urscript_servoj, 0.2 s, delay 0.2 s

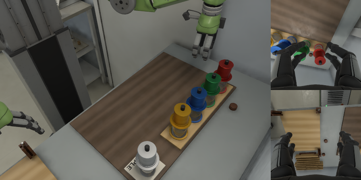R joints 22 -41 66 91 115 154 2, 343 -304 214, 0 0 -100, 0 100 0, 126, tips 18 -74 147, 18 74 147, -18 74 147, -18 -74 147. L joints 22 1 45 67 120 148 25, 496 364 210, 1 0 -100, -28 96 0, 58, tips 19 38 147, 18 -37 147, -18 -37 147, -18 36 147. Torso joints 847. Base. Camera 786 -260 702, -50 46 -73, 72 70 -5
servoj([0.3873, -0.7216, 1.1486, 1.5823, 1.9986, 2.6928, 0.0408]) # right
rq_move(0) # right
set_thumb([0.018, -0.074, 0.147]) # right
set_index([0.018, 0.074, 0.147]) # right
set_middle([-0.018, 0.074, 0.147]) # right
set_ring([-0.018, -0.074, 0.147]) # right
servoj([0.3818, 0.0176, 0.7891, 1.1697, 2.0971, 2.5756, 0.4291]) # left
rq_move(137) # left
set_thumb([0.019, 0.038, 0.147]) # left
set_index([0.018, -0.037, 0.147]) # left
set_middle([-0.018, -0.037, 0.147]) # left
set_ring([-0.018, 0.036, 0.147]) # left
set_torso([0.847])
set_base([0.000, 0.000, 0.0000])

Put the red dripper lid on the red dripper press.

servoj([0.3872, -0.7187, 1.1452, 1.5834, 1.9985, 2.6934, 0.0404]) # right
servoj([0.3405, -0.3530, 1.1216, 1.2234, 2.0469, 2.6366, 0.4198]) # left
rq_move(133) # left
set_index([0.018, -0.038, 0.147]) # left
set_middle([-0.018, -0.038, 0.147]) # left
set_ring([-0.018, 0.038, 0.147]) # left
